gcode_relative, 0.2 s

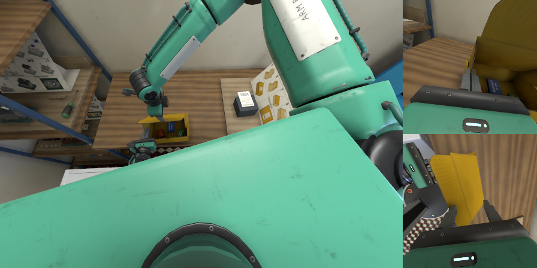R 488 48 250, 19 -3 -98, 94 -28 19, 65. L 497 171 107, 96 -19 -20, -19 -98 2, 2. Base. Head -18 66. Camera 110 -17 770, 38 -12 -92, -31 -95 0

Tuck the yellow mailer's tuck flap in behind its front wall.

T1 G91 G1 X-12.1 Y7.8 Z-23.9 A-0.6 B1.2 C1.6 S68.0
T2 G91 G1 X-0.1 Y0.4 Z0.0 A0.0 B0.0 C0.0 S0.1
